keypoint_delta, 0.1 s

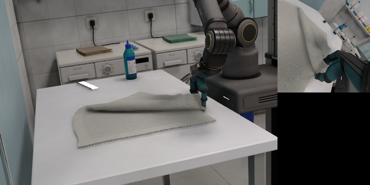R 150 339 1021, 0 100 0, -34 0 94, 31, tips 13 19 105, 18 61 107, 4 63 107. Camera 374, -3 28 96, 99 10 0

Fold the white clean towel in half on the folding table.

R498485501510499481493499521t500488499i500512498m500508498
